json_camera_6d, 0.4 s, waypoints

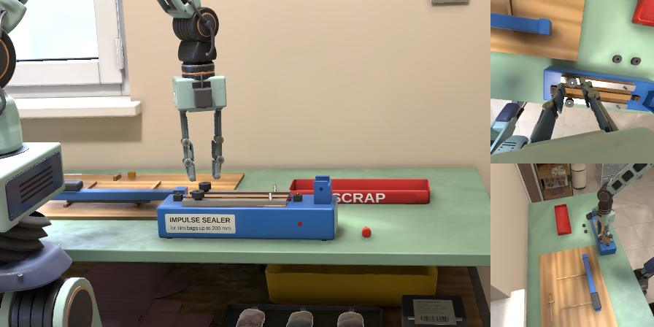R -82 10 1610, 4 97 23, 98 -9 20, 36. Base. Camera 504, -5 -97 -23
{"arm": {"position": [-0.082, 0.010, 1.610], "rotation": [-0.214, -0.215, 0.953, 0.976, -0.090, 0.199], "gripper": 0.036}, "base": [0.000, 0.000, 0.000]}

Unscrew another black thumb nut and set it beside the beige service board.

{"arm": {"position": [-0.081, 0.030, 1.616], "rotation": [-0.207, -0.219, 0.954, 0.978, -0.080, 0.194], "gripper": 0.036}, "base": [0.000, 0.000, 0.000]}
